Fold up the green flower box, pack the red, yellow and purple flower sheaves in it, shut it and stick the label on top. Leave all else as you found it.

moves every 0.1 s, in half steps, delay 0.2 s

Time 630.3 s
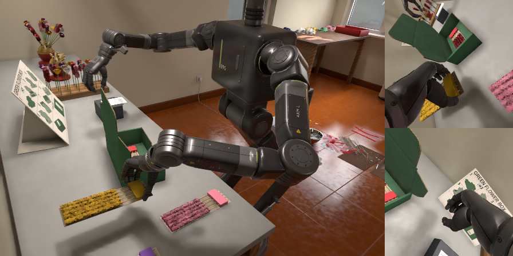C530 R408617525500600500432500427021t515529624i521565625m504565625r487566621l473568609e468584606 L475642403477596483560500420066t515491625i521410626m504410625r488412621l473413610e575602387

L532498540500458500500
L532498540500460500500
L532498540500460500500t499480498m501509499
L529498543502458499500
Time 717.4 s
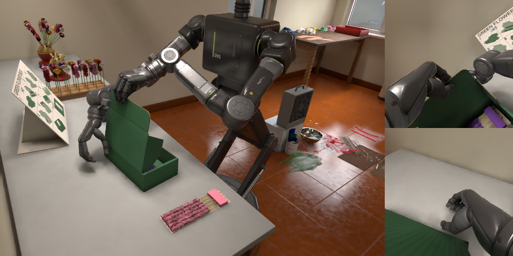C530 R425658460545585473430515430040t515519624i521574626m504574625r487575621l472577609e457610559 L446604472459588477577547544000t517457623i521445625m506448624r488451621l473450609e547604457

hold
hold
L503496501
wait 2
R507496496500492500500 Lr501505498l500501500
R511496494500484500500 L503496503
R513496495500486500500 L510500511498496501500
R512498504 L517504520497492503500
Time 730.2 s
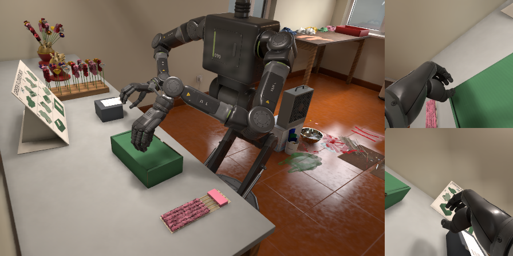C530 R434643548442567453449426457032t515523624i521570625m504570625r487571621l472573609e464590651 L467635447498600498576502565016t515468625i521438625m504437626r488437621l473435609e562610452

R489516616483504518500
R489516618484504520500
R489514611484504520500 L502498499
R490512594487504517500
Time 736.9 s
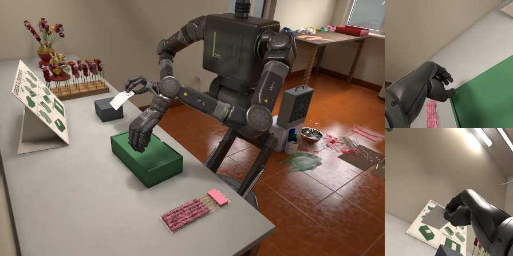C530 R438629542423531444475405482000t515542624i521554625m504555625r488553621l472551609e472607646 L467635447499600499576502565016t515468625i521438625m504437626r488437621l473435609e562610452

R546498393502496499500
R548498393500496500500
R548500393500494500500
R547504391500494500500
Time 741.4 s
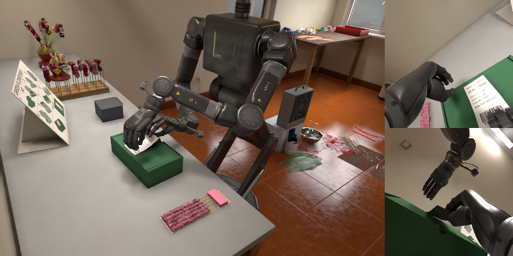C530 R470646480430536439473407477000t515542624i521554625m504555625r488553621l472551609e494641593 L461637453499600499576502565016t515468625i521438625m504437626r488437621l473435609e556611456

L478506541e474500515
L470510555e467502526
L470514555e468506530
L477524550
L484532546
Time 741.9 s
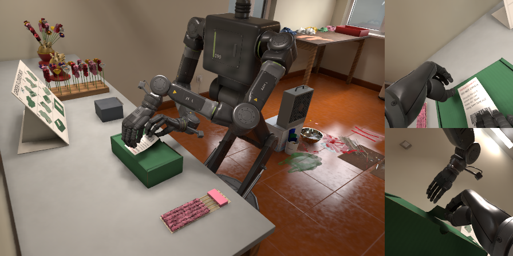C530 R470646480430536439473407477000t515542624i521554625m504555625r488553621l472551609e494641593 L457639461499600499576502565016t515468625i521438625m504437626r488437621l473435609e550611460

L493532530
L499532515
Rt500501500i500499500 L503528501
Rt500499500i500501500m500501500r500501500l500501500 L502522499
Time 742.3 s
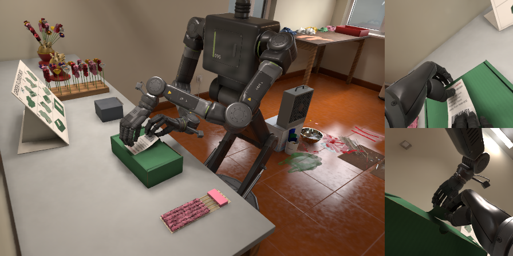C530 R470646480430536439472407477000t515542624i521554625m504555625r488553621l472551609e494641593 L454645468499600499576502565016t515468625i521438625m504437626r488437621l473435609e549614465

R502496499t500499500i500502500m500502500r500502500l500502500 L502516499
R502494499t500498500i500503500m500503500r500503500l500503500 L503514501
R500490500t500497500i500503500m500503500r500503500l500503500 L503514501
R500488500t500493500i500506500m500506500r500507500l500506500 L502516499
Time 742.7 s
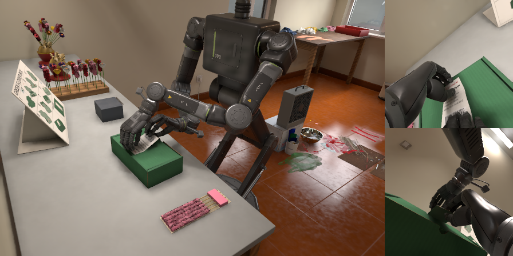C530 R470646480430536439473407477000t515541624i521555625m504557625r488554621l472552609e494641593 L454649468498600499576502565016t515468625i521438625m504437626r488437621l473435609e550615465

R500488500t500488500i500509500m500509500r500510500l500511500 L502520499
R500488500t500488499m500506500 L502522499
R500490500t501491499l500509500 L502526499t501500500
R500492500 L502528499
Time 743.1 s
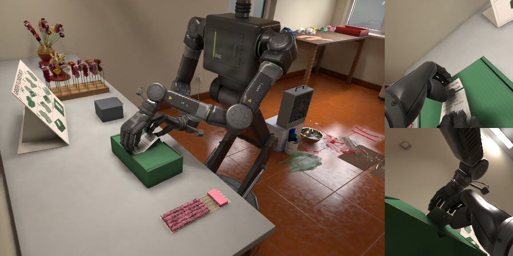C530 R470644480430536439473407477019t515529625i521563625m504564625r488563621l472561609e494641593 L454650468498600499576502565016t514469624i521438625m504438625r488437621l473435609e549615466

R503494501l500503500
Rt500502499r500501500 Lt502500500
R502498499t500504499
Rt500506499 L504528499
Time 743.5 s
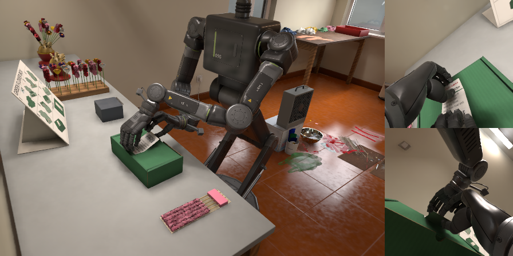C530 R470642480429536439473407477030t515521624i521566625m504566625r488566621l472568609e494641593 L454650468498600499576502565016t514469624i521438625m504438625r488437621l473435609e549615466

Rt500506500 Lt503499500i499500500
Rt500506500 L504528499t502496499i499502499m500501500
Rt500506500 Lt502489497i499505498m500502499
Lt503483495i500508498m500504499
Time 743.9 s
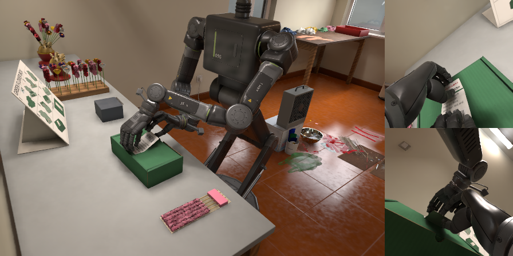C530 R470642480429536439473407477026t515525624i521566625m504566625r488567621l472568609e494641593 L454650468498600499576502565016t514469624i521438625m504438625r488437621l473435609e549615466

Rt500505500 L503528497499498498500t504478493i500509497m500505498r500502500l500503500
R500500500 Lt503484495i500508498m500503499r500506500l500506500
R503498501 Lt499513504i500495502m500494502r500499500l499500500
R504496505t500500499 Li500492503m500492503r500498500l500498500
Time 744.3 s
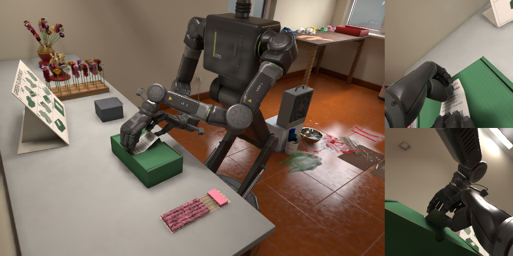C530 R470642480430536439473407477021t515530624i521566625m504566625r488567621l472568609e494641593 L453650468497600499576503565000t516453619i521444623m504444622r488438621l473436609e550616466

R504496505t500499500 Lt499514505i500491504m500491504
Rt500499500 Lt499512504i501491503m500493503
Lt499512504i501490503m500494503
L504526499t499513504i501490503
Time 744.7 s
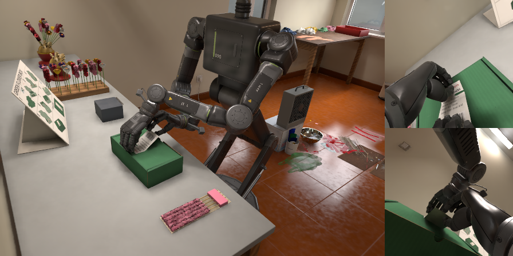C530 R471642481430536439473407477022t515529624i521566625m504566625r488567621l472568609e494641594 L453650468496600498576504565006t516462622i521442624m504439624r487437622l473435609e550616466

Rt500500499 L497502497500500500500t499515504i501489503m500494503
Rt500500499 Lt499516504
Rt500499500 Lt499515502i500492501
Li500503499m499499500
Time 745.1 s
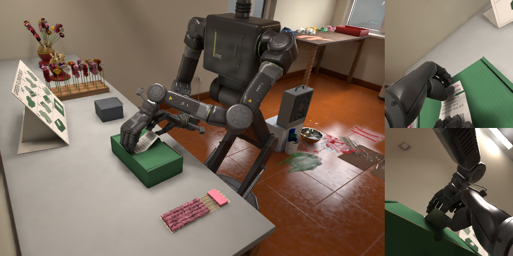C530 R471642481430536439473407477022t515529624i521566625m504566625r488567621l472568609e494641594 L453649468496600498576504565018t515468625i521434627m504435626r487437622l473435609e550616466

Li499506498m499500500
Lt499506501i500506499m499501500
L505502502499504498500t500504500m500502499
L508488504499514498500
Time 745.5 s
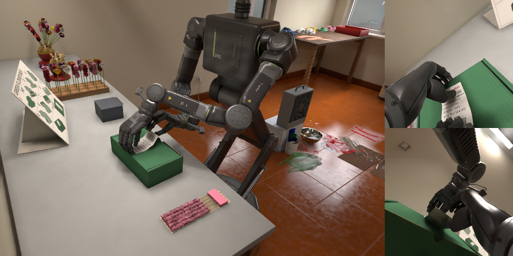C530 R471642481430536439473407477023t515528624i521566625m504566625r488567621l472568609e494641594 L453649468496600498576504565024t515473625i521435626m503434627r487437622l473435609e549615466

L510478505499526498500t500502500i500501500m501503499
L512478504500536500500t500497500
R502500499 L513490506500542500500t500493499
R500502500503500497500 L514498504502544499500
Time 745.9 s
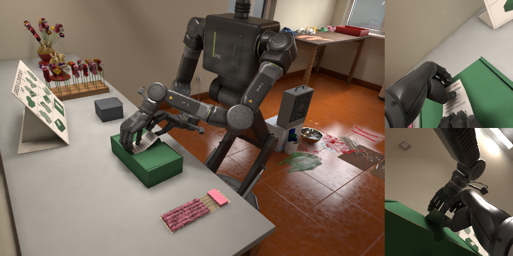C530 R471642481430536439472407477023t515528624i521566625m504566625r488567621l472568609e494641594 L454647469497600498583503556024t515476625i521437626m504437626r487437622l473435609e552614463

R500504500504500494500 L512498504502544499500
R500506500506500494500 L512498504500542500500t500498500
R502508499506500494500 L513498506499542498500
R503506501506500494500t500501501 L513500506499542498500
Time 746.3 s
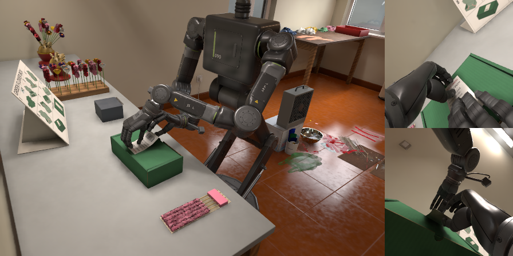C530 R471642481431539439470408475023t515528624i521566625m504566625r488567621l472568609e495641594 L456647469497600500595503530017t515470624i521438626m504437626r487437622l473435609e557613457

R501506502506500494500 L513498506502542499500
R501504502506500494500 L513500506502542499500
R500504500504500494500 L513498506500542500500
R500502500503500497500 L513500506499542498500
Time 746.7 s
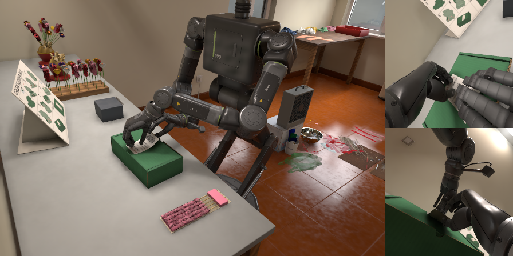C530 R471644481432545441466410471022t515528625i521566625m504566625r488567621l472568609e496642595 L459647471498600500600502502016t515469625i521438626m504437626r487437622l473435609e560610454

Rt499500499 L510502505499538498500
L508510506500524500500
Rt499499499 L506516504e505498496
L503520503e504502501
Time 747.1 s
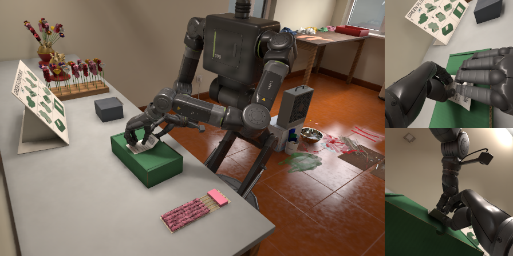C530 R471645481433547442465412469022t515529625i521566625m504566625r488567621l472568609e496642595 L461647472499600500597501475016t515469625i521438626m504437626r487437622l473435609e560608452

L501516502
L501516502
L503520501
Rt501500500 L503524501501500497500
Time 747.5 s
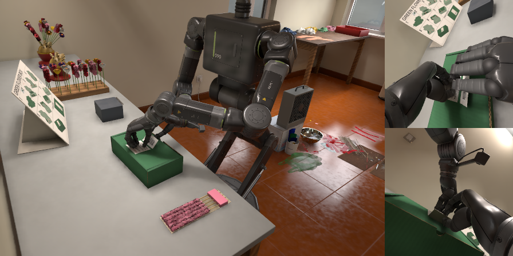C530 R471645481433547442465412469023t514528624i521566625m504566625r488567621l472568609e496641595 L461650472498600500596502474016t515469625i521438626m504438625r487437622l473435609e561608452

L503530501
L503534501
L503536501t501499500m499499500
L503540501i500499500
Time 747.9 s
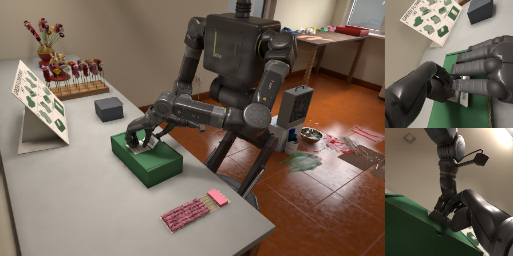C530 R471645481433547442465412469023t515528624i521566625m504566625r488567621l472568609e496641595 L461650472498600500596502473016t514469624i521438626m504438625r487437622l473435609e561608452

hold
hold
Lm500499500
L504540501t502498500
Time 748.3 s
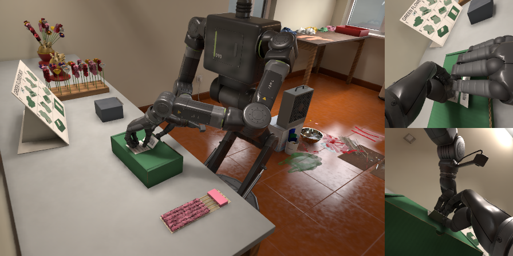C530 R472645481433547442465412469023t515527624i521566625m504566625r488567621l472568609e496641595 L461650472499600500596502473017t514470624i521438625m503438625r487437622l473435609e560608452

hold
Lt502497500m501499501
hold
Li499498500
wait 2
R493502498 Lt502496500
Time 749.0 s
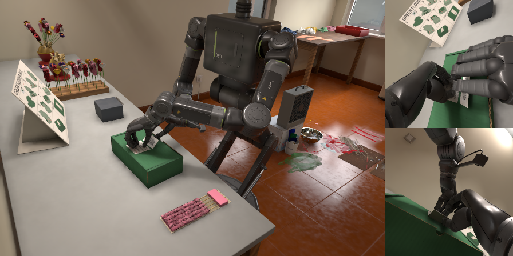C530 R472645481433547442465412469023t515527624i521566625m504566625r488567621l472568609e496641594 L461650472499600500596502473017t515470624i520437625m504438625r487437622l473435609e560608452

R492504496
Li501499500m500500501
Lt503496500
R496500499
Li500501500
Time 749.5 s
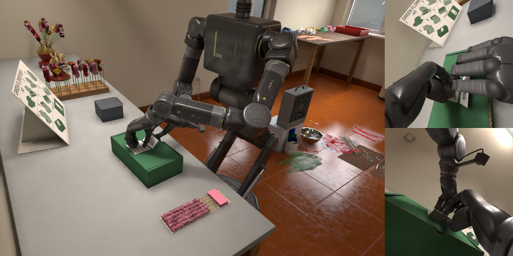C530 R471645481433547442465412469023t515527624i521566625m504566625r488567621l472568609e496641594 L461650472499600500596501473018t515470624i521437625m504437625r487437622l473435609e560608452

Lt503495500
R501500502 Lm499499501
R504500505
R504498507 Lt503495500
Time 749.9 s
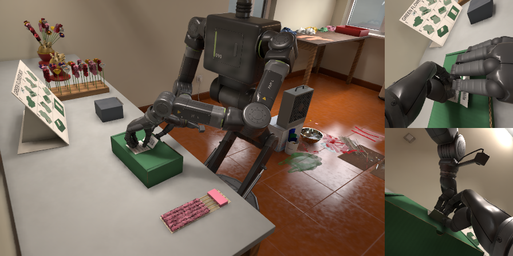C530 R471645481433547442465412469023t515527624i521566625m504566625r488567621l472568609e496641594 L461650472499600500596501473017t515470624i521437625m504438625r487437622l473435609e560608452

R504498507
R504500507
R506500506
R506498506
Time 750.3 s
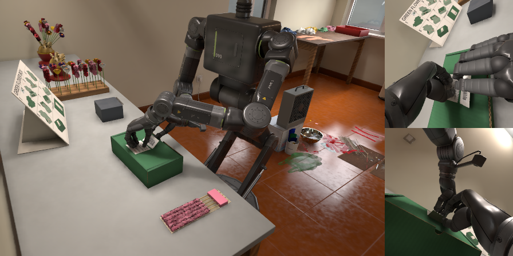C530 R473645483433547442465412469023t515527624i521566625m504566625r488567621l472568609e497642596 L461650472499600500596501473017t514469625i521437625m504438625r487437622l473435609e560608452

R506498506
R504498507
R504498507 Lt504495499
hold
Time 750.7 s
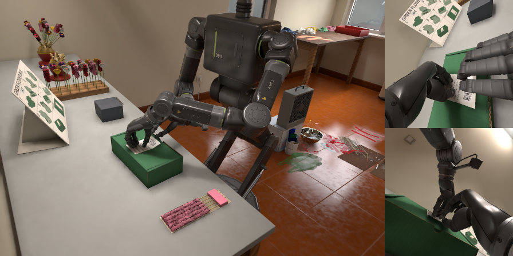C530 R475644484433547442465412469023t515528624i521566625m504566625r488567621l472568609e498642597 L461650472499600500596501473017t514469625i521437625m504438625r487437622l473435609e560608452

hold
Lm501500501
hold
Rt500499500i500501500m500501500r500501500l500502500
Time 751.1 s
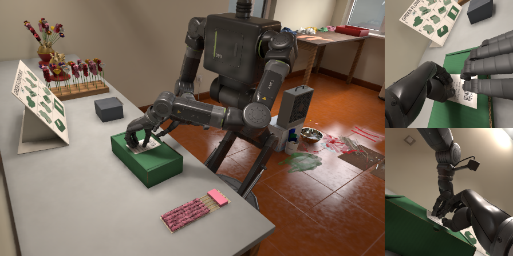C530 R476644485433547442465412469023t515528624i521566625m504566625r488567621l472568609e498642598 L461650472499600500596501473017t515469625i521437625m504438625r487437622l473435609e560608452

R502498506t500494500i500507500m500507500r500507500l500507500 L503534501m500499501
R510494516t500495500i500505500m500506500r500505500l500505500 L503526503
R517486532t500495500i500505500m500505500r500505500l500505500 L503516503
R519478549t500492500i500508500m500508500r500507500l500508500 L503506503
